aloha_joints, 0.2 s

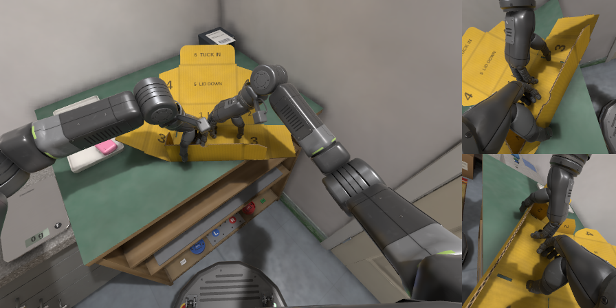R joints 52 10 -38 75 62 -84 -45, 521 -14 857, 1 0 -100, 12 99 1, 62, tips 15 8 125, 21 85 126, 4 86 126, -13 86 121, -28 88 109. L joints 70 36 -77 105 59 -75 36, 461 83 866, -21 12 -97, -84 49 24, 64, tips 15 -6 124, 21 -85 125, 4 -85 125, -13 -86 122, -26 -84 111. Torso joints 284. Base. Head -2 52. Camera 87 -16 1365, 58 -1 -82, -4 -100 -1
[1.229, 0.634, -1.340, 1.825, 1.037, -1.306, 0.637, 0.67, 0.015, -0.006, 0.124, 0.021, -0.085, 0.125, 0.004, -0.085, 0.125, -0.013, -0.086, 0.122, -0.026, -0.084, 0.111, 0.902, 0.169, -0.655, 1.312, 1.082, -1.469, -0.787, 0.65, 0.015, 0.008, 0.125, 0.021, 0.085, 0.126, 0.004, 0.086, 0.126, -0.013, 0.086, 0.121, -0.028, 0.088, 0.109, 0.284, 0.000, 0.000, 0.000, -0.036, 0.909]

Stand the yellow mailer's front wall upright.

[1.205, 0.633, -1.351, 1.810, 1.015, -1.281, 0.630, 0.65, 0.014, -0.009, 0.124, 0.021, -0.085, 0.126, 0.004, -0.085, 0.125, -0.013, -0.086, 0.122, -0.027, -0.088, 0.109, 0.889, 0.167, -0.659, 1.290, 1.080, -1.456, -0.806, 0.50, 0.015, 0.013, 0.125, 0.021, 0.083, 0.126, 0.003, 0.088, 0.127, -0.013, 0.086, 0.121, -0.028, 0.087, 0.110, 0.283, 0.000, 0.000, 0.000, -0.036, 0.909]
